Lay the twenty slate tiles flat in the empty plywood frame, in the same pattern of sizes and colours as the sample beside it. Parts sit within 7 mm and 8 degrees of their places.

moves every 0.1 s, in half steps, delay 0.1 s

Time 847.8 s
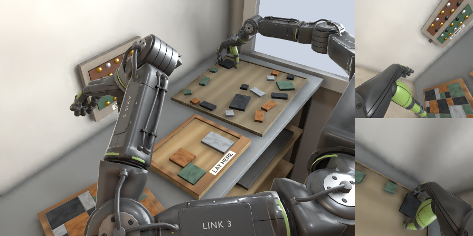C539 R549668556499600500431499573072t515502624i523588625m506590625r490541562l478540556e617611483 L454607381471594485579515440096t515512623i521394624m504394625r487393622l472396602e475596305

R501478498m499500500
R501478498i501500500m500498500
R500484497i500499500r500500502l501500501
Rr500500502
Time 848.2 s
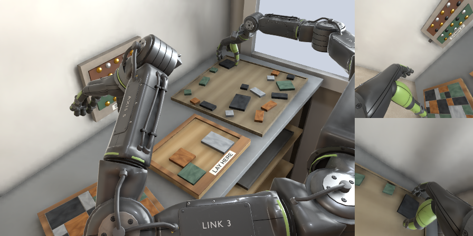C539 R549664556499600500432499573072t515503624i524590625m506591625r490541564l478540558e618610483 L454607381471594485579515440096t515512623i521394624m504394625r487393622l472396602e475596305

hold
Rr500500501l500499501
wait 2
R501496496r500500501
R499496494
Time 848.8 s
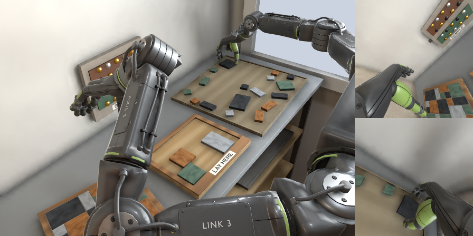C539 R549664556499600500431499573072t515503624i524590625m506590625r490540566l478539560e618609483 L454607381471594485579515440096t515512623i521394624m504394625r487393622l472396602e475596305

hold
R501496496
hold
hold
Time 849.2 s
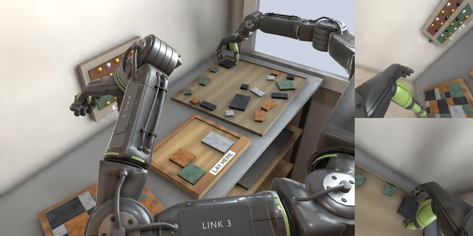C539 R549664555499600500431499573072t515503624i524590625m506590625r490540566l478539560e618609483 L454607381471594485579515440096t515512623i521394624m504394625r487393622l472396602e475596305

R503506500500498500500t500505500i500495500m500495500
R502514501502496501500
R500516500i500495500m501495500
R500512497500498500500t500504500i500495500m501495500
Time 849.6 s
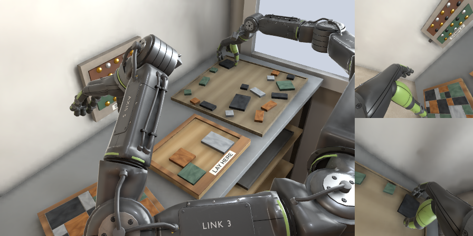C539 R549667556498600501430498572063t515508624i524585625m506586625r490540566l478539560e618611483 L454607381471594485579515440096t515512623i521394624m504394625r487393622l472396602e475596305

R500506497t500504500i500495500m500495500
R500500497t500504500i500495500m500495500
Rt500499500i500495500m500495500
Ri499500500m500499500
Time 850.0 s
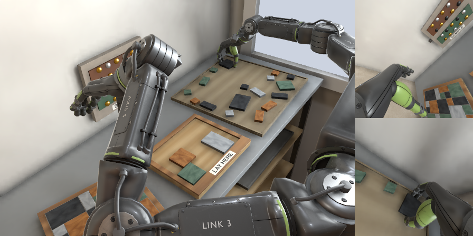C539 R549668556498600500430499571056t515509624i524581625m506581625r490540566l478539560e617611483 L454607381471594485579515440096t515512623i521394624m504394625r487393622l472396602e475596305

Rt501505500i499498500m500499500r500500499
Rt501512499i499497499m500498499r500500497l501501498
Rt501516499i500494500m500495499
R501496498t501514499r500500497l501501497
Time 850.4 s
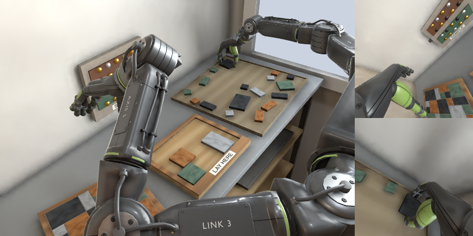C539 R549668556499600500430499571055t515511624i523581625m506580625r490540564l479540558e617611483 L454607381471594485579515440096t515512623i521394624m504394625r487393622l472396602e475596305

R501486498t501514499i500491500m500493499r500500497
R499474494t500513499i499491499l501500498
R497458485r500500497l500500498
R493450471l500500498
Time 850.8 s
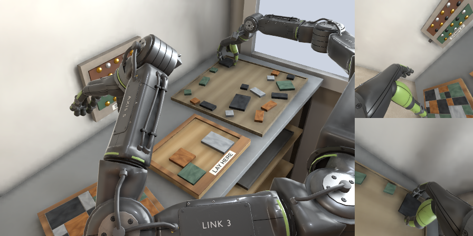C539 R549664555499600500430499571054t515511624i524580626m507580625r490540561l479540555e619610483 L454607381471594485579515440096t515512623i521394624m504394625r487393622l472396602e475596305

R486456445
R477468420500498500500t501514499i500493499r500501497l500501498e538478500
R472482405e535484498
R469492398500498500500e524490499
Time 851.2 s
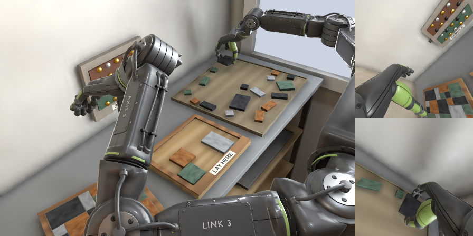C539 R544657540498600501429498571054t515511624i524580625m507580625r490541558l478541553e627605483 L454606381471594485579515440096t515512623i521394624m504394625r487393622l472396602e475596305

R468498394r500501498l500501498
R469498392498498499500
R469496392
R467496391499498502500t502514499r500501499
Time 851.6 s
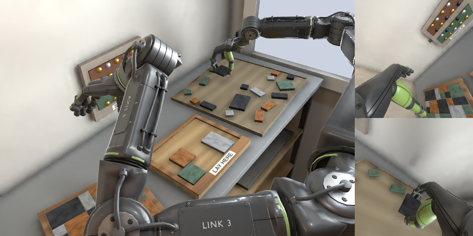C539 R537657518499600501429499570054t515511624i524580625m507580625r490542556l478542551e629605483 L454607381471594485579515440096t515512623i521394624m504394625r487393622l472396602e475596305

R467498391499496502500
R468498394e472494503
R468498394
R468496394500498500500
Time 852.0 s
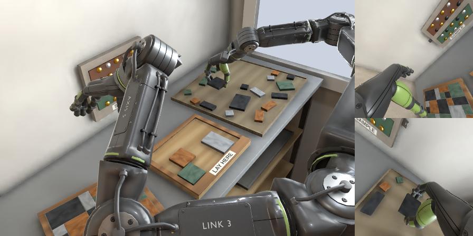C539 R529657495498600501427498569054t515511625i524580625m507580625r490543556l478542551e624605484 L454607381471594485579515440096t515512623i521394624m504394625r487393622l472396602e475596305

R470496394
R470498394498498499500
R469498395e433500494
R469498395500498500500e429498492
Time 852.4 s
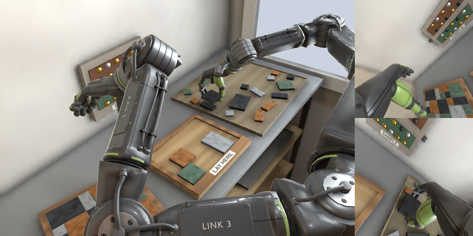C539 R522657472499600500427499568054t515511625i524580625m507580625r490543556l478542551e612605483 L454607381471594485579515440096t515512623i521394624m504394625r487393622l472396602e475596305

R469498395e423498487
R470498394501498498500e415502480
R469494395500496500500e413502473
R469498395e411502467
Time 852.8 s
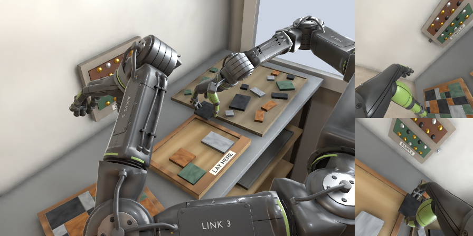C539 R514657450498600501425498567054t515511625i524580625m507580625r490543556l478542551e595605479 L454607381471594485579515440096t515512623i521394624m504394625r487393622l472396602e475596305

R471500396
R473500400500498500500
R475502410
R480506427
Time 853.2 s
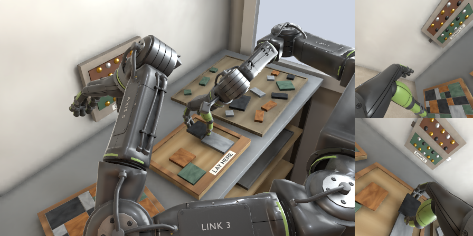C539 R507658429498600501425498566054t515511625i524580625m507580625r490543556l478542551e576607471 L454607381471594485579515440096t515512623i521394624m504394625r487393622l472396602e475596305

R488512449500498500500
R492516468
R499512486e486502486
R501502496
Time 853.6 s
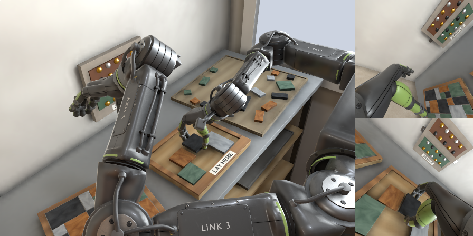C539 R505661421499600501424498565054t515511625i524580625m507580625r490543556l478542551e570609465 L454607381471594485579515440096t515512623i521394624m504394625r487393622l472396602e475596305

hold
hold
hold
hold
R505496504
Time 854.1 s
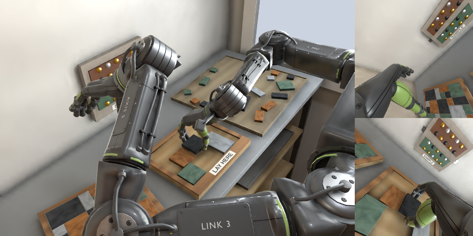C539 R505661421499600501424498565054t515511625i524580625m507580625r490543556l478542551e570609465 L454607381471594485579515440096t515512623i521394624m504394625r487393622l472396602e475596305

hold
hold
hold
R503502503
R502506504501498498500
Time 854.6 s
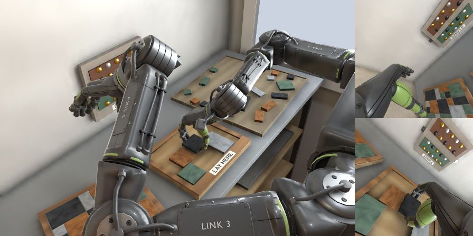C539 R505661421499600501424498565054t515511625i524580625m507580625r490543556l478542551e570609466 L454607381471594485579515440096t515512623i521394624m504394625r487393622l472396602e475596305

R503512503
R503514500
R501512498
R501508498
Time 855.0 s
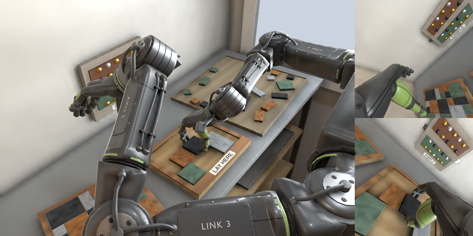C539 R505664422499600501423499564054t515511625i524580625m507580625r490543556l478542551e570610466 L454607381471594485579515440096t515512623i521394624m504394625r487393622l472396602e475596305

R501504498
hold
hold
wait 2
Rt500507500i499496500m500497500
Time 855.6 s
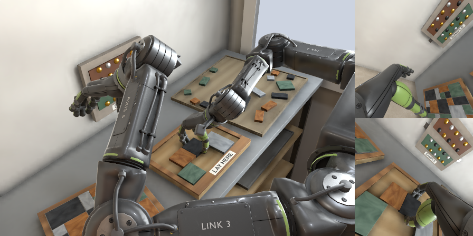C539 R505665421499600501423499564055t515510625i524580625m507580626r490543556l478542551e570611465 L454607381471594485579515440096t515512623i521394624m504394625r487393622l472396602e475596305

Rt501500500i500499500m500499500
R503496500t500498500i500502500m500502500
R503494500t500496500i500504500m500504500
R503486500t500492500i500510500m500510500r500499502l500499501
R503476500t500493500r500497503l501498505
R502468501t500497500i500505500r500498506l500499503
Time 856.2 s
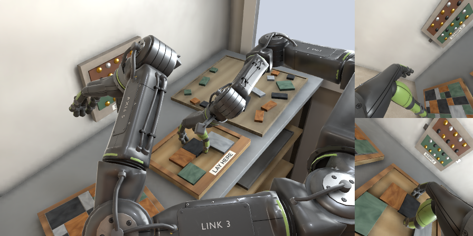C539 R505663421499600501423499564070t515503625i524589626m507588626r490541557l478541552e570610466 L454607381471594485579515440096t515512623i521394624m504394625r487393622l472396602e475596305

R503464503t500501500r500499504l501498504
R504474501r500500503l501498503
R503488500m499500500r500500502
Rr500500502l500500502
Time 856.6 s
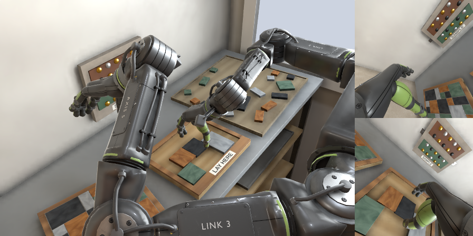C539 R505658421499600501423499564071t515504625i524590626m506590626r490540563l479538557e570607466 L454607381471594485579515440096t515512623i521394624m504394625r487393622l472396602e475596305

Rr500500502
Rr500500502l500500501
Rr500500502l500500502
Rr500500502
R503500500
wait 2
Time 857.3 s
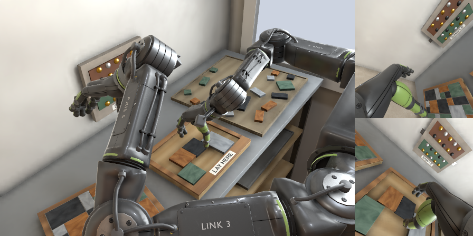C539 R505658421499600501423499564071t515504625i524590626m506590626r490540566l478539560e570607466 L454607381471594485579515440096t515512623i521394624m504394625r487393622l472396602e475596305

hold
Ri499501500m500499500
Rt500496500i498505500m500487497
Rt500491500i495510500m499466481
Rt500486499i494513499m499459463
Rt500488498i493511498m500468458
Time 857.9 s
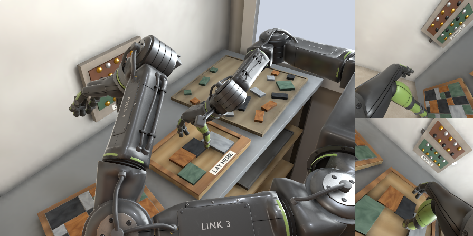C539 R505658421499600501423499564069t515498625i521598626m505566615r490540566l478539560e570607466 L454607381471594485579515440096t515512623i521394624m504394625r487393622l472396602e475596305

Rm501486470
Rm501496488
Rm501498493
Rm500500495
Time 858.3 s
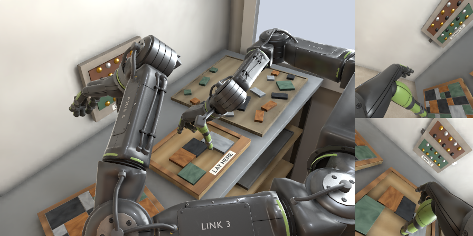C539 R505658421499600501423499564071t515488623i515606624m506544579r490540566l478539560e570607466 L454607381471594485579515440096t515512623i521394624m504394625r487393622l472396602e475596305

Rm500500496
hold
Rt500504501i500498501
R502496501t500516501i500489502
R502492501t500517498i500489502
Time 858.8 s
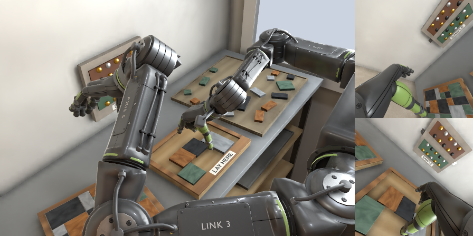C539 R505658421499600501423499564069t515490623i515605624m506544575r490540566l478539560e570607466 L454607381471594485579515440096t515512623i521394624m504394625r487393622l472396602e475596305

R503486500t500514495i500487499
R504482498t500512488i500489493
R503486493t501511485i500489488
R502492481502500504500t501512488i501489484e488492490
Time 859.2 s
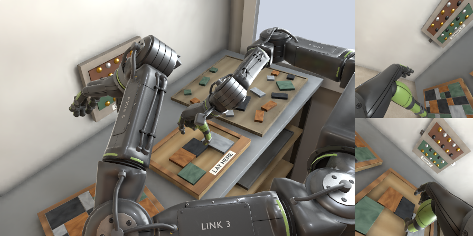C539 R505655421499600501424499564040t515510616i515586622m506544575r490540566l478539560e569606465 L454607381471594485579515440096t515512623i521394624m504394625r487393622l472396602e475596305

R503496471503500505500t500505493i501490488e481492485
R502496466503500505500t500502498i501491494
R505498463503500505500t500503499i500497498
R504498460505500507500t500501499
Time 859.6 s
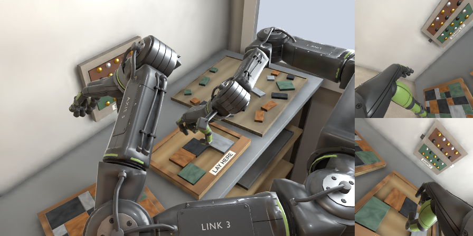C539 R504655415496600504424495564026t516518607i516574608m506544575r490540566l478539560e565605461 L454607381471594485579515440096t515512623i521394624m504394625r487393622l472396602e475596305

R504500454505502507500t500504499i500498499m500500498r500500499l501501499
R503498451505502507500t500499500i500499500m500500499r499500500l501500500
R504500454505500507500t500501500i500497500r500500499l500500499
R504502457505500507500t500498500i500500501r500500501
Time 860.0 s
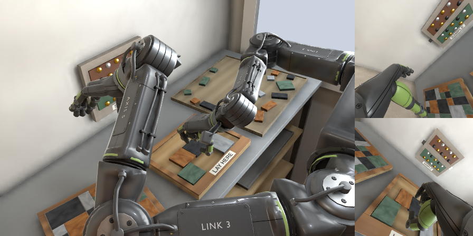C539 R504655405491599507425489565023t516520606i517573607m506544573r490540566l479539559e558606454 L454607381471594485579515440096t515512623i521394624m504394625r487393622l472396602e475596305

R504506460505500507500t500501500i500498500m500500501l500501500e473494463
R503508461505500507500t500499500i500501500l500500501e475490464
R502510468503500505500t500501500i500499499e480498468
R504516473503500505500i500501500e485516475
